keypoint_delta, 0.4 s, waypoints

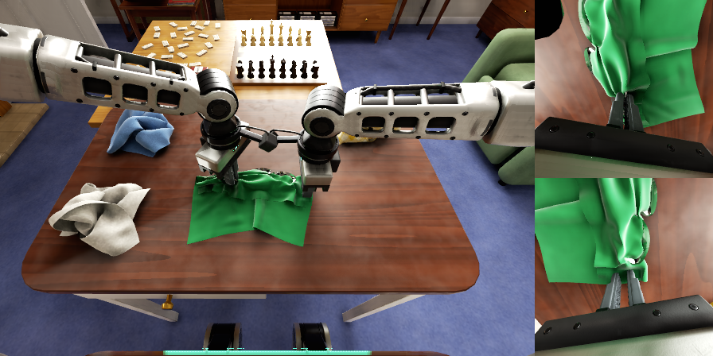R 87 447 292, 0 100 0, 0 0 100, 12. L -79 435 313, 0 100 0, -47 0 -88, 4. Base. Head 0 54. Camera 1261, 0 81 58, 100 0 0

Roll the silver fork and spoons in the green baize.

R500502500500500500500500500 L491496500502499503498499495 B500500500 E501501
